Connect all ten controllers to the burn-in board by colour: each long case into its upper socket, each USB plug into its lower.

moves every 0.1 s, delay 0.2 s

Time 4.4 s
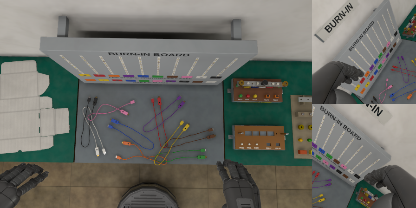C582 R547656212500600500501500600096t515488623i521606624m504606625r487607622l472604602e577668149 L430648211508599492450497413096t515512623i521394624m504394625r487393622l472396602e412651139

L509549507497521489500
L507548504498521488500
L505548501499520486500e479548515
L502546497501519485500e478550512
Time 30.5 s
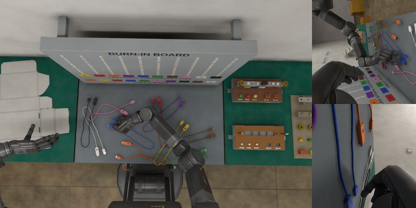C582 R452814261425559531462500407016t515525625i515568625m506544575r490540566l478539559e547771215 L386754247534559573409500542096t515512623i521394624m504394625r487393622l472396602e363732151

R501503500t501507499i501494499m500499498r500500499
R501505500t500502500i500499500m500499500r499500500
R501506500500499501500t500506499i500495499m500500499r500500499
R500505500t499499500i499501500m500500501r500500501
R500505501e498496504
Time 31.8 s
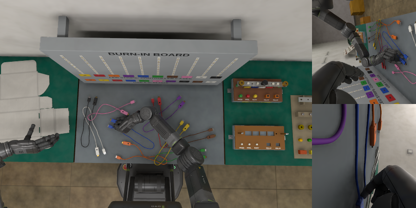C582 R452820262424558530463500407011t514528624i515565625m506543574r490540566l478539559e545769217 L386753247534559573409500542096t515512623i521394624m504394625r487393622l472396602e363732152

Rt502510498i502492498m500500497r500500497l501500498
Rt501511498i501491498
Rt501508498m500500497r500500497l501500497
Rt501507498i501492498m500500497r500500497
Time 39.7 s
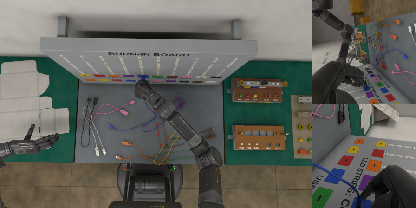C582 R490776308498561580400499499004t514533624i516561625m507545562r490544555l478542550e566767218 L385754247534559573409500542096t515512623i521394624m504394625r487393622l472396602e363732152

Li495500500m502550457r502562457l507561486
Lm502527461r502541448l506553460
Lr502514463l504526456
Lm500502493r501501487l500503474
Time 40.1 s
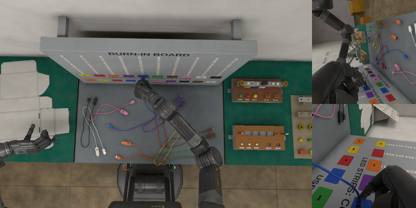C582 R490776308499561580400499499004t515534624i516561625m507545563r490543556l478542550e566767218 L385754247534559573409500542073t515512623i516395624m505453591r489456593l477449599e363732151

Lm500500495l500500492
Lr500499496l501499495
Rt502519493i503480492
Rt503523491i504477490 Lr500500498l500499497
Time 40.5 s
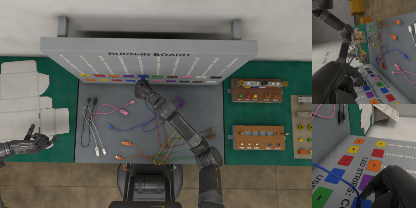C582 R490776308499561580400499499004t515534624i516561625m507545563r490544556l478542550e566767218 L385754247534559573409500542072t515512623i515395624m506456576r490460570l479462563e363732152

Rt503520492i503479491r500500499
Rt502516495i503483494
Rt502519493i503480492
Rt501513496i502486495
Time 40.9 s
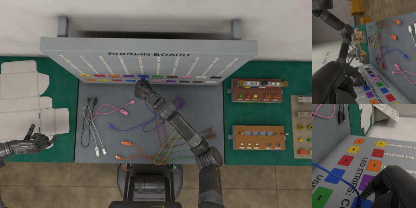C582 R490776308498561580400499499004t515534624i515561625m507545563r490543555l478542550e566767218 L385754247534559573409500542072t515512623i515395624m506456575r490460567l479461560e363732152

Rt502516495i503483494
Rt503520493i504480492
Rt502515495i503485495 L501500500500499500500t500497501i500508502
Rt500505499i500495499 L502503499498495500500t500492502i500514502
Rt499499500i499500500 L503507499497490499500t500489501i500516497
Rt499498500i499501500 L505509498496485499500t500488500i500512493
R501498499t500498500i500502500 L504509498495482498500t500491498i500510486
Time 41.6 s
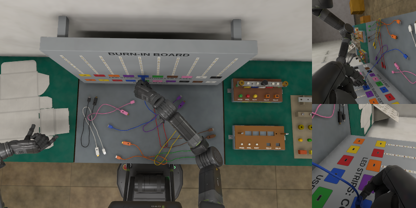C582 R490776308498561580400499499005t515533624i517561625m507545563r490543555l478542550e566767218 L385754247533559574408501540065t515509624i515403625m506456575r490460567l479461560e364733151

R501493492t500498500i500502500 L504509498494480498500t500491493i501511486
R502487482t500494500i499505500m500499502r500499501l500499501 L504509499494480497500t500488485i501510490e508505479
R508483472498500502500t500494500i499505500m500499505r500499502l501497503 L504508498495480497500t500489485i501510496
R517482467496500504500i499503500m500500506r500498506l500499504 L504507497495480496500t501490489i501506499
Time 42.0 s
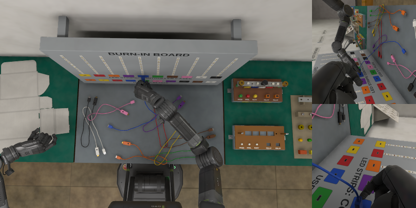C582 R490776307499560580400499499009t515531624i516564625m507545563r490543555l478542550e566767218 L386758247517564575402505518041t515495622i515421612m506456575r490460567l479461560e367737144

R533487468494500506500i500501500m500499504r500499504l500499503e529506481 L503507498496479496500t501490495i500504500
R545493473492500508500m499500502r500499506l500499506e538504476 L504507499496480496500t500499500i501503499r500500499
R554499479490500510500m499500502r500499505e544499473 L504507499496480496500t500495498i501509497m500500497r500500498l500500498e510509485
R557503483488500511500m500500502e546495472 L504506499496480495500t500498499i500501500m500500499r500500499l500501500e511510487
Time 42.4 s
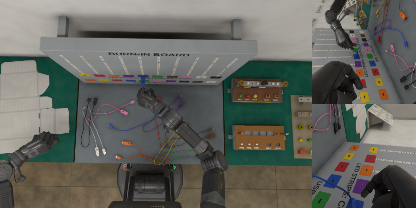C582 R496769295496564577400494499016t515525624i515568625m507544569r490541560l478540554e574769213 L386762246500569573401510490022t516480607i517430608m506456575r490460567l479461560e370739136

R558505485488500511500m500500502 L503507499496480495500t501497499i500498501m500500501l500500501e512512488
R557505485489500511500m500500502r500500501 L503507499497480495500t500498500r500500501e512512490
R558505485491500509500m500500502l501500501 L502507499497480495500m500500501e512512491
R557505485492500508500m500500502 L503506499497480494500t500499500
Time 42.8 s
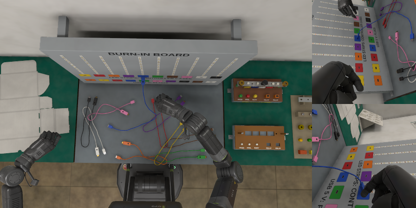C582 R516770287486573567402481501016t515525624i515569625m506544571r490540565l478539559e591768202 L387765245485573567408515463017t517477606i517433607m506456573r490460565l478461559e374742131

R557504485495501505500m500500502 L503506500498480494500
R558505485497501503500m500500502 L503507500498479494500
R558506484499500500500 L503507500499479494500
R557506484502500498500 L503507500499480494500
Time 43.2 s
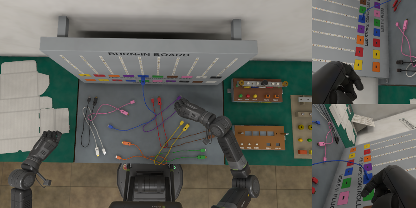C582 R538772281478577560405470504016t515525624i515569625m506544573r490540566l479539560e606763189 L387768244474577558423520440016t517475606i517431608m506456575r490460566l478461560e378745128

R556506482505500495500 L502508500500480494500
R554507480507500492500e515488460 L502508500500480494500e525531503
R551508476509500490500 L502508499500479494500e528532505
R550509473510500489500 L502508499500479494500
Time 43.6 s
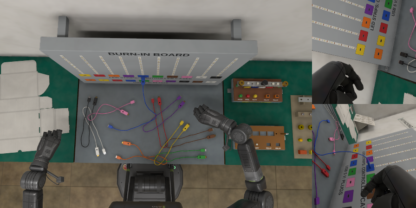C582 R561774274480576562404472503016t515525624i515569625m506544574r490540566l479539560e616757174 L388771244465580549444525421016t517475606i517431608m506456575r490460566l478461560e385754127

R548510470511501488500 L502508500501480494500
R546511468510501488500 L502509500502480494500
R542511468509500489500 L502511500502480494500
R540511470508500491500 L502511500502481494500
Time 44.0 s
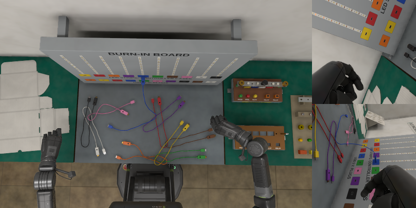C582 R581777264490569572401485501016t515525624i515569625m506544574r490540566l479539560e619754157 L389775243460583540470529409016t517475606i517431608m506456575r490460566l478461560e397767130

R534509475507500493500 L502510500502483496500
R527508480505501495500 L505511500501486497500
R515504489 L518513505499494501500e524511506
R506502496 L534515510496501505500e513506505
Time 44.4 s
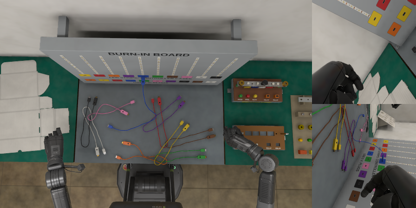C582 R599781251498560580400498500016t515525624i515569625m506544574r490540566l479539560e612756140 L390779242457585531499534406016t517475606i517431608m506456575r490460566l478461560e417780135

R500500501500500499500 L546517514494507510500e507504507
L550518515493509513500e505505510
L551519514492510515500e501506514
L550519513492511516500e505507516
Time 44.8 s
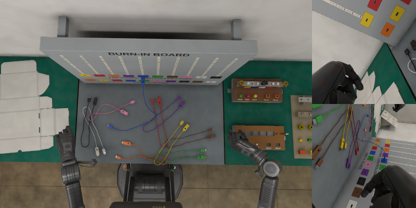C582 R602782249500558581400500500016t515525624i515569625m506544574r490540566l479539560e612756138 L401784245452583528497530405016t517475606i517431608m506456575r490460566l478461560e421782138

L549518514492511516500e504506520
L548519514493511516500e503506522
L547522513494511516500e505506521
L544527512495510514500e502505521
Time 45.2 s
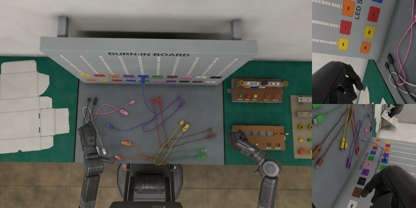C582 R602782249500558581400500500016t515525624i515569625m506544574r490540566l479539560e612756138 L420791250439574527479517404016t517475606i517431608m506456575r490460566l478461560e423784144

L536531510496509512500e501503517
L526535508497507510500e502502510
L516536504498504506500e505501502
L510533502499503503500
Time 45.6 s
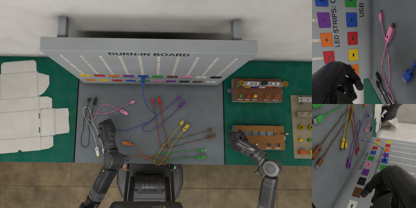C582 R602782249500558581400500500016t515525624i515569625m506544574r490540566l479539560e612756138 L438802255428562531463503407016t517475606i517431608m506456575r490460566l478461560e424786153

L504526502
L502522501
L500512501
hold
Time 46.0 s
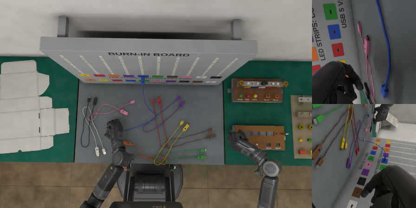C582 R602782249500558581400500500016t515525624i515569625m506544574r490540566l479539560e612756138 L442813256426559533459500409016t517475606i517431608m506456575r490460566l478461560e425786153

hold
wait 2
L498501501
R498499503 L497501502
R497499503 L497501502
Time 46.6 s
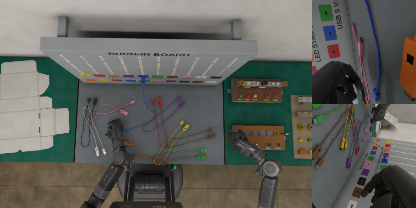C582 R602782249500558581400500500016t515525624i515569625m506544574r490540566l479539560e612756138 L442816256426559533459500409016t517475606i517431608m506456575r490460566l478461560e426786153

hold
hold
hold
L499507501t501498500i500503500
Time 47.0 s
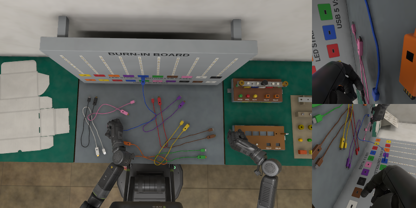C582 R601782250500558581400500500016t515525624i515569625m506544574r490540566l479539560e612756139 L442817256426559533459500409016t517475606i517431608m506456575r490460566l478461560e425786153

L499513501t501495500i500505500
L499516501i500505500
L500512500i500505500
L500507500t500498500i501505500
Li501505500
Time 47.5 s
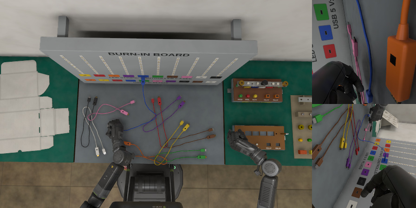C582 R601782250500558581400500500016t515525624i515569625m506544574r490540566l479539560e612756139 L442821256426559533459500409010t518471606i518435608m506456574r490460566l478461560e426786153

Lt500498500i500505500
R499500501 Lt500497500i500505500
Li500501499
Lt501499499i501503498m500500499r500500499l501500499
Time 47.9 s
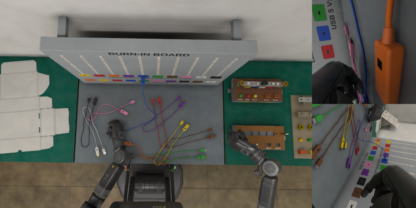C582 R601782249500558581400500500016t515525624i515569625m506544574r490540566l479539560e612756139 L442822256426559533459501409006t517469606i518440608m506456574r490460566l478461560e426786153

R499499501 Lt501496498i501505497m500500497r500500497l501500497
Lt501494497i501508496
Lm500500497r500500497l501500497
Lm500500497r500500497l500500498
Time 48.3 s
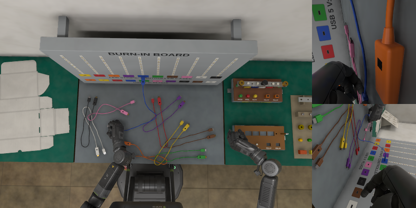C582 R601782249500558581400500500016t515525624i515569625m506544574r490540566l479539560e612756139 L442822256426559533459501409004t517468606i518440608m506456573r490460565l479461559e426786153

Lm500500497r500500497l500500498
L499498501t501490495i502512494m500500497r500500497l500500498
L499492501t502484491i504518489m500500497l500499498
L499483501t502485492i504517490m500500497r500499498l500499498
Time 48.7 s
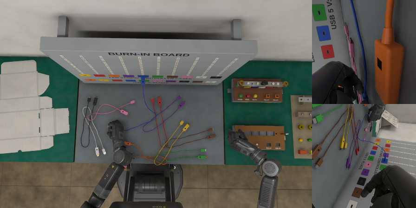C582 R601782249500558581400500500016t515525624i515569625m506544574r490540566l479539560e612756139 L442822256426559533459501409004t517467606i518440608m506456569r490460561l479461556e426786153

L499476501t501489494i502512493m500500497r500499498l500499498
L499471500t501493496i502509495m500500497r500499498l500499498
L499466501l500499498
L499461501m500499498r499499499
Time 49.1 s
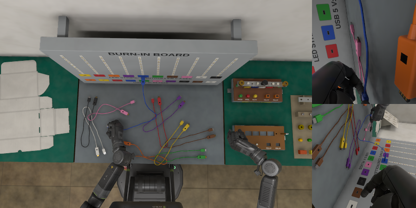C582 R601782250500558581400500500016t515525624i515569625m506544574r490540566l479539560e612756139 L442817256426559533459500409004t518467606i518441608m506456565r491460558l479459553e426786153

L499456501e501502511
L500450503e495502521
L501445505r500499499e494502532
L504450509499502499500e500501535
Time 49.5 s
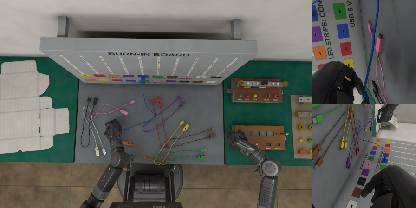C582 R601782249500558581400500500016t515525624i515569625m506544574r490540566l479539560e612756139 L442802256426559533459500409004t518467606i519441608m506455563r490459557l478458551e426787154

L507465513497505496500t500492496i502510495r500498499e506501532
L511479518495509492500t500493496i501509495e506500529
L515491523494512489500e502499528
L516499525493514488500
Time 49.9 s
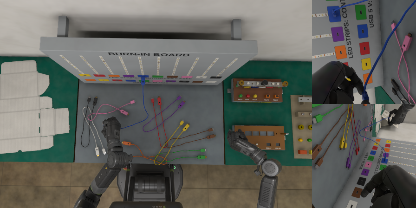C582 R601782250500558581400500500016t515525624i515569625m506544574r490540566l479539560e612756139 L444783259428561534457500410004t518467606i519441608m506455562r490458556l478458551e425787167

L515505525492515488500
L513507523491516489500t500491495i502511494
L513508522492517490500t501489494i503513493
L514508522493519492500t501487493i503514492
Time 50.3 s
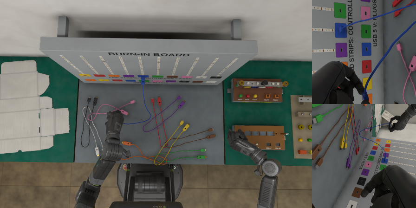C582 R601782250500558581400500500016t515525624i515569625m506544574r490540566l479539560e612757139 L451782268445574539441499419004t518467606i518441608m506455562r490457556l478458551e425786177

L515509523494520493500t501485492i502516490
L515509524495520496500t501484491i500517489
L516510524498521498500t502483490i501518488
L515510523501521500500
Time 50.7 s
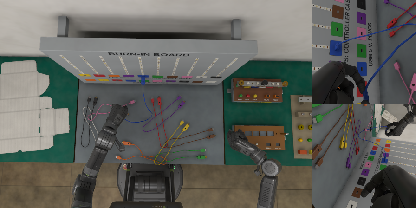C582 R601782250500558581400500500016t515525624i515569625m506544574r490540566l479539560e612757138 L457786277464583543423499436004t518467606i521441608m506455562r490457556l478458551e421784186

L514510522505520501500
L513510522508519502500
L513511522510518503500
L511512522512518503500
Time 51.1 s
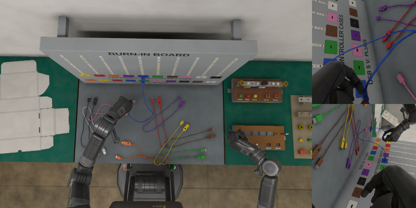C582 R601782250500558581400500500016t515525624i515569625m506544574r490540566l479539560e612757138 L464790286477583551409499460004t517467607i518441609m506455562r490457556l478458551e416780194

L510513523514517503500e495495506
L508514524514516502500
L507515524514514501500
L504516523512512500500t502484491i504517489
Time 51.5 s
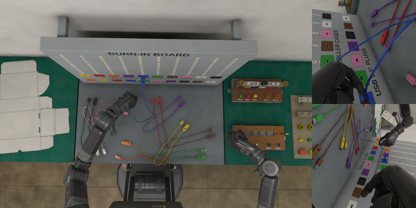C582 R601782250500558581400500500016t515525624i515569625m506544574r490540566l479539560e612757138 L469794295488573567401499483004t518467607i518441609m506455562r490457556l478458551e413777197

L502516521509509500500t502483490i504518488
L500513519506506500500
L499511515t501486492i503515491
L499508510t501491495i502510494m500499499r500500499l500499499
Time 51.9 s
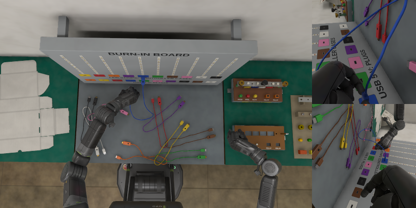C582 R601782250500558581400500500016t515525624i515569625m506544574r490540566l479539560e612756138 L472800305499561579400500499004t518467607i518441609m506455562r490457556l478458551e412774201

Lt500493496i501509495
Lt501493496
Lm500500501
hold
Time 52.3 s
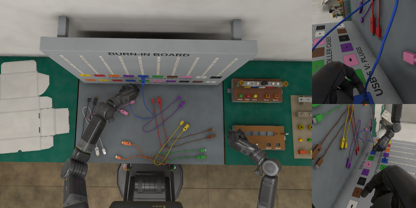C582 R601782250500559581400500500016t515525624i515569625m506544574r490540566l479539560e612756139 L472804310501559581400499501005t518467607i518441609m506454562r490457555l478458550e413773204

hold
hold
L500500500
hold
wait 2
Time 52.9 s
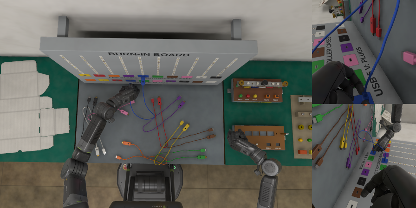C582 R601782250500558581400500500016t515525624i515569625m506544574r490540566l479539560e612756138 L472803309501559581400499501005t518467607i518441609m506454563r490457555l478457550e413773204

L499499503
L500499505501501500500
L500499507501501501500
L499499506
L499499506
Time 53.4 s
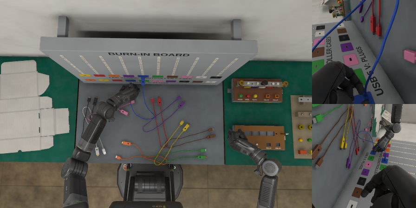C582 R601782250500558581400500500016t515525624i515569625m506544574r490540566l479539560e612756138 L472803311501558581400499502005t518467607i518441609m506454563r490457555l478457550e413773206

L499500505
L500500504500500503500
L499499504500500506500
L499499504499500509500
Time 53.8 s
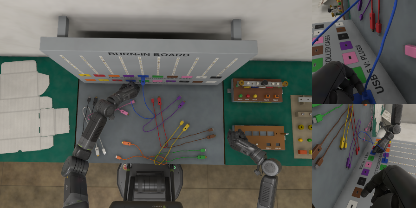C582 R601782250500559581400500500016t515525624i515569625m506544574r490540566l479539560e612756138 L472803313501558581400498502005t518467607i518441609m506454563r490457555l478457550e414772207

L499499504498501509500t500491495i503511493r500500501l500501501
L499499505498501501500t500489494i503513492
L498500505499500493500t500487493i502514491
L498500505499500494500t500485492i500515490
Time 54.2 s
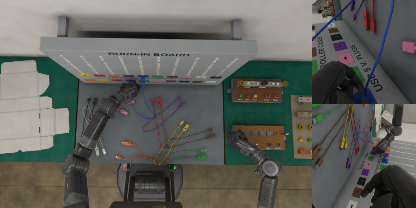C582 R601782249500558581400500500016t515525624i515569625m506544574r490540566l479539560e612756138 L472803314495559580401488503004t518467606i520441608m506454563r490457555l478458551e415771210

L499500505500500500500t501484491i499517489l501500500
L500499505t502483491
hold
Lt501483490
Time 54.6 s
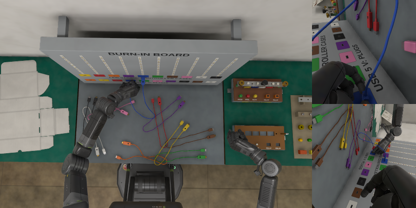C582 R601782249500558581400500500016t515525624i515569625m506544574r490540566l479539560e612756138 L472803314498560580400492504004t518467606i519441608m506454563r490457556l478458551e415770210

L498499505500500500500
hold
hold
hold
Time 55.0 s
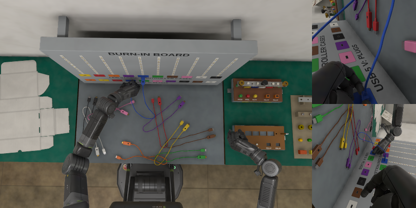C582 R601782249500558581400500500016t515525624i515569625m506544574r490540566l479539560e612756138 L472803314498560580400492504005t519467606i518441608m506454563r490457556l478458551e415770210

L499500506500500503500
L499500507500500504500
L499500508500500501500
L498500509500500497500
hold
